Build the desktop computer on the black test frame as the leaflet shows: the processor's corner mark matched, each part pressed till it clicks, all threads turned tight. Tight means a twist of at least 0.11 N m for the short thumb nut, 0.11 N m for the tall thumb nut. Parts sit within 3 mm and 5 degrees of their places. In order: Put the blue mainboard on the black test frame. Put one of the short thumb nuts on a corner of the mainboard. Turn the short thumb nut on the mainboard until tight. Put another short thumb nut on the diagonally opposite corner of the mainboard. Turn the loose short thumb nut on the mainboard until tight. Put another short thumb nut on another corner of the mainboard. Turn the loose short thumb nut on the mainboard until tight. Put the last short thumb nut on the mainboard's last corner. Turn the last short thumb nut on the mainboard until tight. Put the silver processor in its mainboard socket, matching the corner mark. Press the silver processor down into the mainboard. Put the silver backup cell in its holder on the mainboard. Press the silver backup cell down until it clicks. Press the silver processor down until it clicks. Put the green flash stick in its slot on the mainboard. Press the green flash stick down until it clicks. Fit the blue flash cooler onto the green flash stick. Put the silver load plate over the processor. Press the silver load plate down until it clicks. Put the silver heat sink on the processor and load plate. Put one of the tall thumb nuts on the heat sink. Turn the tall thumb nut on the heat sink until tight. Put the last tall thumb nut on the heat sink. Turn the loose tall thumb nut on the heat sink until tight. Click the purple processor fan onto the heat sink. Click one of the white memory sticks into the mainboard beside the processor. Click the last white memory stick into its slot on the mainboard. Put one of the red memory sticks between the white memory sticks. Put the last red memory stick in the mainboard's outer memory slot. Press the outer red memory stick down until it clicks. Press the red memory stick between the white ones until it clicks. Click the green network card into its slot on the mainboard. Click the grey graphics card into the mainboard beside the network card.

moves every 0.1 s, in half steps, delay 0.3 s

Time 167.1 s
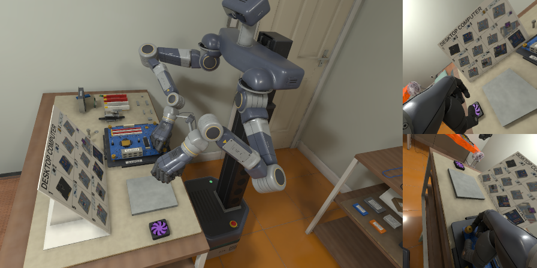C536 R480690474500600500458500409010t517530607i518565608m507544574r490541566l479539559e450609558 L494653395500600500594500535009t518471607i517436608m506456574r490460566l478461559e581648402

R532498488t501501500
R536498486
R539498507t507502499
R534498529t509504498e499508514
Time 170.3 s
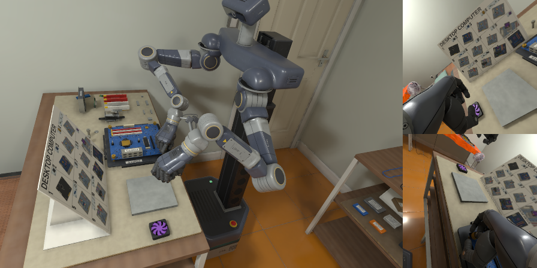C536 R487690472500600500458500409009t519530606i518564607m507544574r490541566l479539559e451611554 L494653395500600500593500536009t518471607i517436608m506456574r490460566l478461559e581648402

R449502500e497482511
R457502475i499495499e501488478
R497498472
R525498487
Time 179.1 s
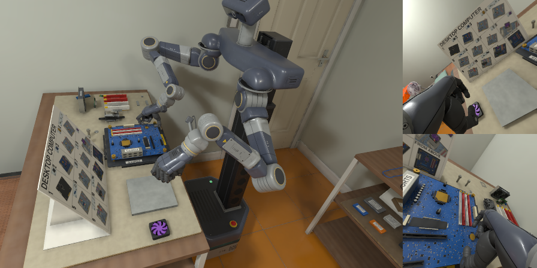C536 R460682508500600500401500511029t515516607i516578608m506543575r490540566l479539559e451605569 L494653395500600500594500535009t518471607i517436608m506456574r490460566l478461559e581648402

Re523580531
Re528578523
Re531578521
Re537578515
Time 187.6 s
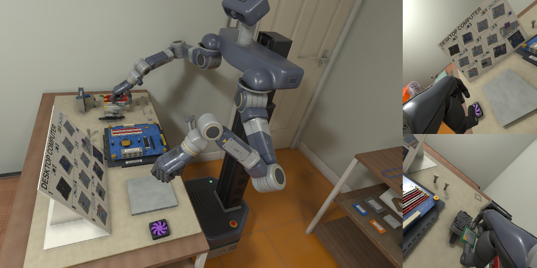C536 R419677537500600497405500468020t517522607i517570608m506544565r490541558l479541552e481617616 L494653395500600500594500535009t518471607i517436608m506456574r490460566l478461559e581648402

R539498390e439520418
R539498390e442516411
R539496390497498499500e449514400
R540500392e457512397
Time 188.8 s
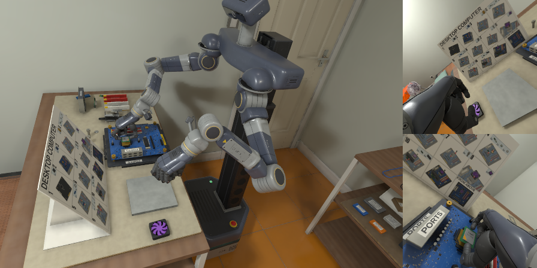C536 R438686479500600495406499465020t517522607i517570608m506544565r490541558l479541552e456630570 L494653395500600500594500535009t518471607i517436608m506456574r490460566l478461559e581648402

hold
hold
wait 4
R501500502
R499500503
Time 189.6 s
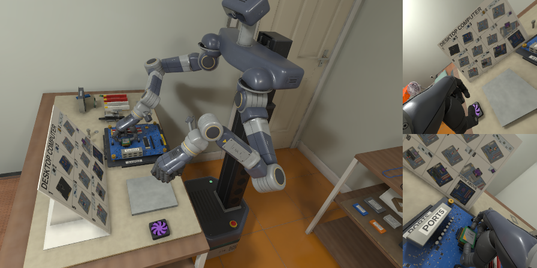C536 R437687479500600495406498465020t517522607i517570608m506544565r490541558l479541552e456630570 L494653395500600500594500535009t518471607i517436608m506456574r490460566l478461559e581648402

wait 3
R502500503497500499500
R502502503496500500500
R502506503496498500500
R500508504496498500500
R499508503
R501506502
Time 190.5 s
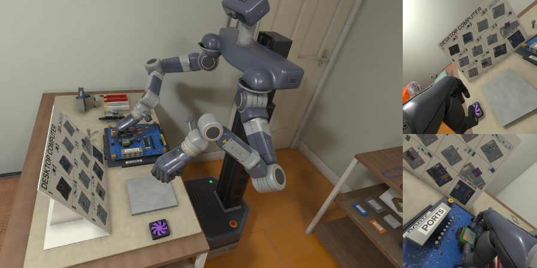C536 R437688479500600493406498465020t517522607i517570608m506544565r490541558l479541552e457632571 L494653395500600500594500535009t518471607i517436608m506456574r490460566l478461559e581648402

hold
hold
hold
hold
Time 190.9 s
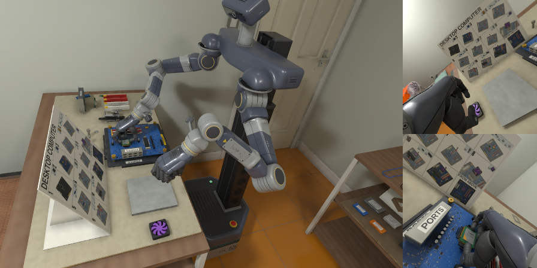C536 R437689479500600492407497464020t517522606i517570608m506544565r490541558l479541552e458632572 L494653395500600500594500535009t518471607i517436608m506456574r490460566l478461559e581648402

R503504501498500501500
hold
hold
Rt500502500i500495498r500501499
Rt500501500i500498499r500501500
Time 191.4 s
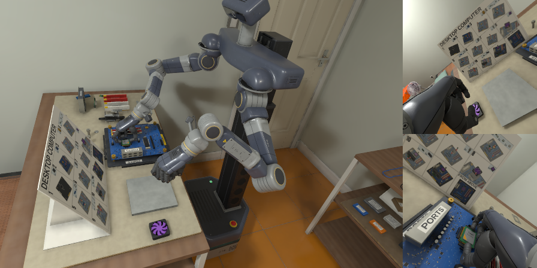C536 R437689479500600491407497464020t517522606i517571608m506544565r490541558l479541552e458633572 L494653395500600500594500535009t518471607i517436608m506456574r490460566l478461559e581648402

Rt500499500i500501500r500499500
Rt500497500i500502500r500499500
Rt499496500i500504500
Rt499495501i500505500
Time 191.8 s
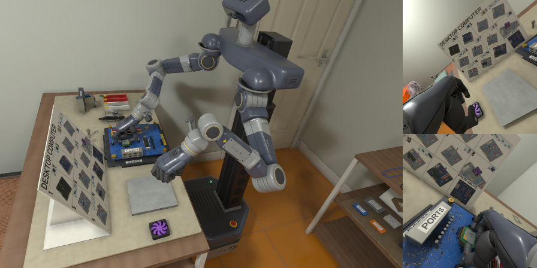C536 R437689479500600491407497464020t517523606i517571608m506544565r490542558l479541552e458633572 L494653395500600500594500535009t518471607i517436608m506456574r490460566l478461559e581648402

Rt499496501
Rt500496501i500503501
R502502503t500495501
R504494502i499502501
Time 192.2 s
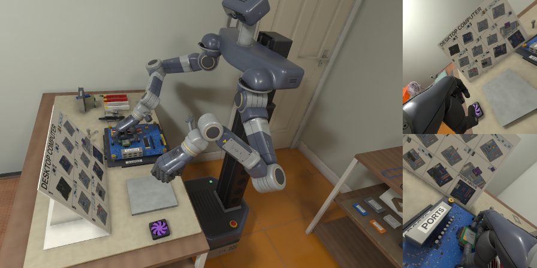C536 R437689479500600491407497464024t516520606i517574608m506544565r490541558l479541552e458633572 L494653395500600500594500535009t518471607i517436608m506456574r490460566l478461559e581648402

R504486502t500495500
R504488502t500497500i500501500r500500501
Rt501500499i500500499m500500502r500500502l500499501
Rt501501499i500499499
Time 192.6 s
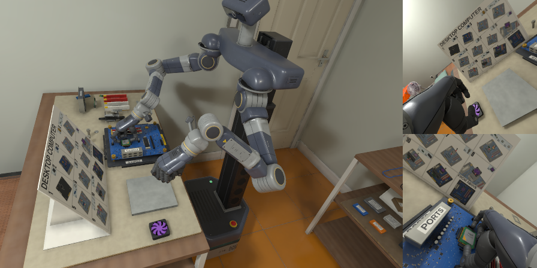C536 R437688479500600491407497464028t516517607i516577609m506544565r490541558l479541552e458632572 L494653395500600500594500535009t518471607i517436608m506456574r490460566l478461559e581648402

R501498502t501502499l500500501
hold
Rl500500501
Rm500499504r500500502l501499502
Rm500499505r499500503l500499504
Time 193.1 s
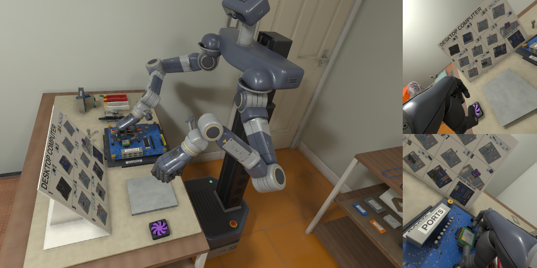C536 R437687479500600491407497464027t517518606i516576608m506544566r491541560l478541553e458632573 L494653395500600500594500535009t518471607i517436608m506456574r490460566l478461559e581648402

Rm500500506r499500504l500499504
Rm500500504l500499504
Rt500503501i500496500m500500503r500499503
Rt501511500i501488500
Rt501511500i502488500
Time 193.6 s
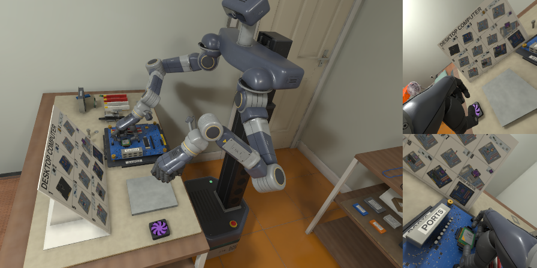C536 R437687479500600491407497464026t517518606i516576608m506544572r490541563l478539558e457632573 L494653395500600500594500535009t518471607i517436608m506456574r490460566l478461559e581648402

Ri502488500r500500501
Rt500504500i500495500
Rt500504500i500495500
Rt500506500
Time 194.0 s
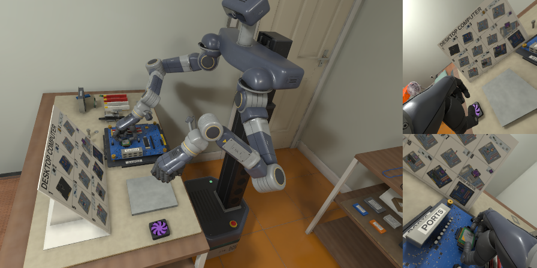C536 R437687479500600491407497464011t517528606i518565608m506543574r490540566l479539559e457632573 L494653395500600500594500535009t518471607i517436608m506456574r490460566l478461559e581648402

Rt500499499i501495498
Rt501508495i503487493m500500498r500501498l500501498
Rt500502500i500499500m499500500r500501500l501500500
Rr500500501
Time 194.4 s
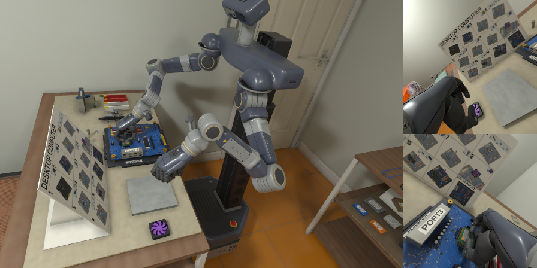C536 R437687479500600491407497464002t517534607i518559608m507543574r490540566l479539559e457632573 L494653395500600500594500535009t518471607i517436608m506456574r490460566l478461559e581648402

Rt500499502i498507503m500500501l500500501
R501500502502500499500i499503501
R503500501507500500500e491486485
R502500499513500502500
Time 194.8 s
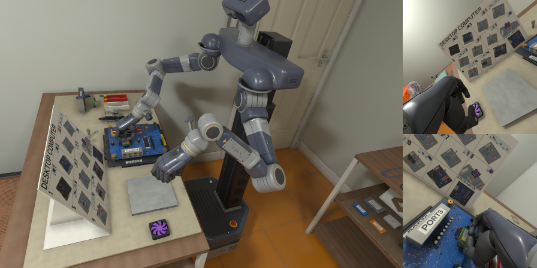C536 R437687479500600491407497464000t518536606i519556607m506543574r490540566l479539559e457632573 L494653395500600500594500535009t518471607i517436608m506456574r490460566l478461559e581648402

R502508499512500500500
R503518501507500500500
R504524502
R505532504502500499500t500500501
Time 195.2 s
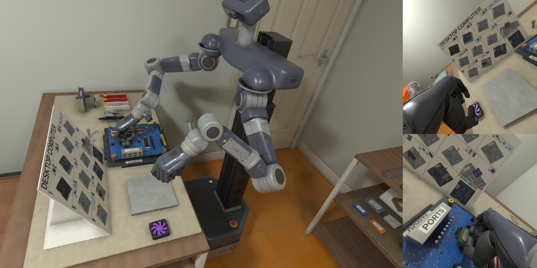C536 R438687479500600497407499464000t518536606i519558608m506543574r490540567l478539560e456630568 L494653395500600500594500535009t518471607i517436608m506456574r490460566l478461559e581648402

R505538504t500500501r500500499
R505542504t501506499i501495500m500500498r500500498l501500499
Rt502513495i502489496m500500497r500500497l501500497
R506540506t503520490i503483491m500500497r500500497
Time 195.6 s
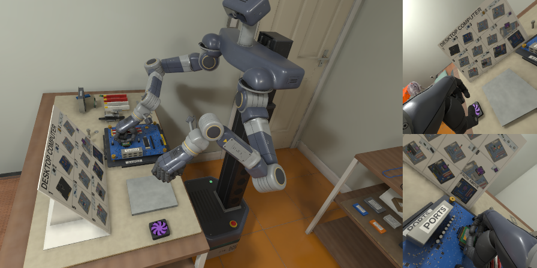C536 R438689479499600498407498464000t517537604i519558605m506543574r490540567l478539560e456631568 L494653395499600500594501535009t518471607i517436608m506456574r490460566l478461559e581648402

Rt503517491i503484492m500500497r500500497l501500497
Rt503515493i502485495m500500497r500500497
Ri502486495l500500498
R509530507t502510497i501490498m500499500r500501500l500501500
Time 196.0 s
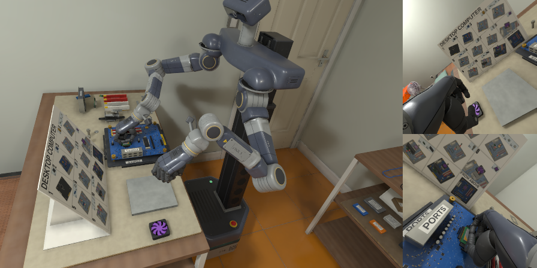C536 R437690479499600498407498464000t518542601i520554602m506543571r490540563l479539557e456631568 L494653395500600500594500535009t518471607i517436608m506456574r490460566l478461559e581648402

R506524506t501499502i500499503m500500502r500500502l500500502
R505510504t500492505i499506505m500500505r500500504l500500503e497492495
R505494504t500490505i498507505r500500504l500500503
R505478504t500489506i498509506r500500502l500500502
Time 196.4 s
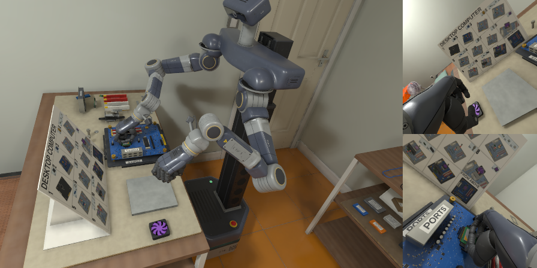C536 R437690479499600498407498464000t518543601i521554602m506543569r490540561l479540555e456631568 L494653395500600500594500535009t518471607i517436608m506456574r490460566l478461559e581648402

R502466503t500491504i498507504r500500501
R501470502t500498501i499502501l500499501
R501482502t500502499i500499499
R501492502i500498499
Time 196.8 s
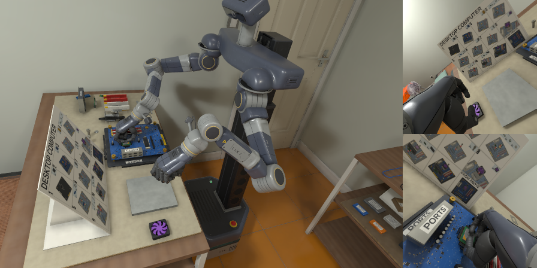C536 R438687479500600500407500464005t518533607i519561608m506543574r490540565l479540559e455628568 L494653395500600500594500535009t518471607i517436608m506456574r490460566l478461559e581648402

R501496502
hold
hold
hold
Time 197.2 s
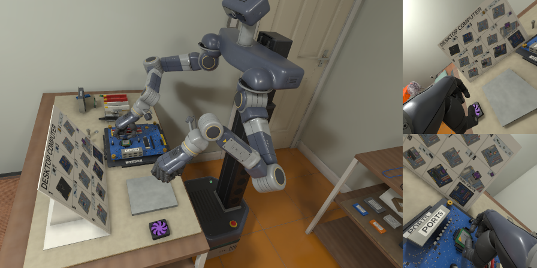C536 R437683479500600500407500464004t518533606i518561608m506543574r490540566l478539560e455627568 L494653395500600500594500535009t518471607i517436608m506456574r490460566l478461559e581648402

R492500507500508500500t499491501i499509500
R479500515500520500500
R461498524500536500500e499500491
R445496533500550500500t500497499e498498485
R434496537500558500500t500499499e498500480
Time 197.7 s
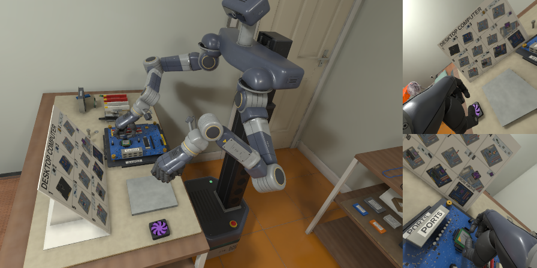C536 R436683480500600500405500468010t517529607i518566608m506543574r490540566l478539560e455628567 L494653395500600500594500535009t518471607i517436608m506456574r490460566l478461559e581648402

R432496538501562502500e499502475
R431496541501564502500e498500469
R431496541500564500500e498498466
R431496541500564500500e498496462
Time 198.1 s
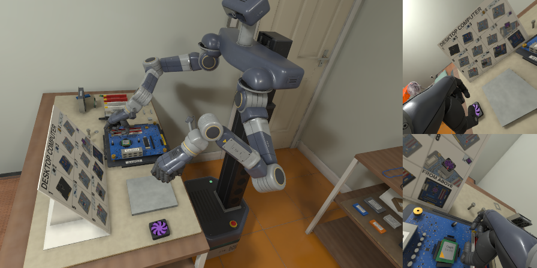C536 R423683487501600500400501507017t517524606i517570608m506543574r490540566l478539560e455628563 L494653395500600500594500535009t518471607i517436608m506456574r490460566l478461559e581648402

R430496540501562502500e499492456
R434496537501560502500e499488452
R440502536500556500500
R456526529500542500500
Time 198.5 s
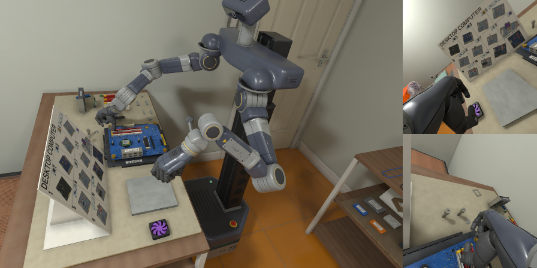C536 R408682496501600500415501553017t517524606i517570608m506543574r490540566l478539560e454627556 L494653395500600500594500535009t518471607i517436608m506456574r490460566l478461559e581648402

R474546518501524502500
R489544509501510502500
R498528504
R502512503
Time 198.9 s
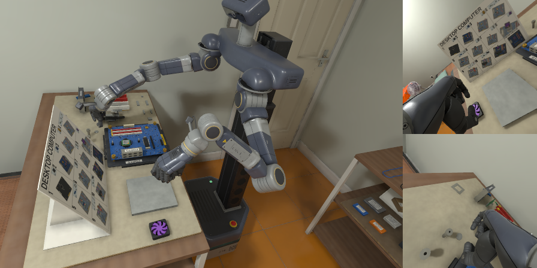C536 R397686502501600500440501580017t517524606i517570608m506543574r490540566l478539560e455627546 L494653395500600500594500535009t518471607i517436608m506456574r490460566l478461559e581648402

hold
hold
R501500502
hold
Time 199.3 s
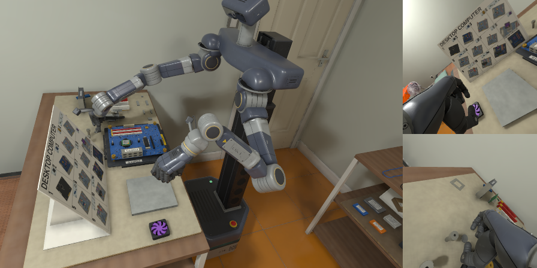C536 R396691503500600500442500582017t517524606i517570608m506543574r490540566l478539560e456629545 L494653395500600500594500535009t518471607i517436608m506456574r490460566l478461559e581648402

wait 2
R503502501
R503510501
R504520502
R504526502
